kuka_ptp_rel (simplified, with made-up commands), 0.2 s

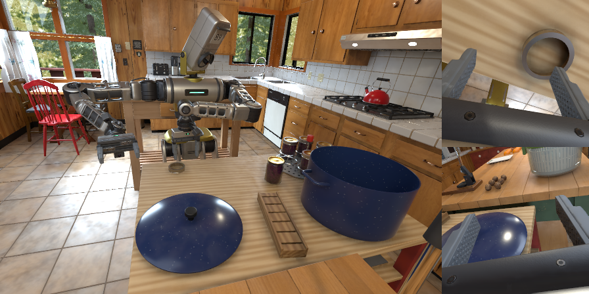R joints 96 86 -119 122 -38 -35 -58, 522 -342 179, 99 12 -4, 12 -99 0, 88. L joints 81 -3 -86 94 -98 95 102, 328 -101 62, 0 1 -100, 9 -100 -1, 85. Torso joints 398. Base. Camera 1166 -273 482, -85 34 -41, 35 94 5

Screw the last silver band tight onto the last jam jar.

R: PTP_REL {A1 0.07, A2 0.16, A3 0.04, A4 0.02, A5 0.05, A6 0.18, A7 -0.04}
L: PTP_REL {A1 -0.36, A2 -5.99, A3 -0.48, A4 -8.16, A5 -0.64, A6 -0.66, A7 2.58}
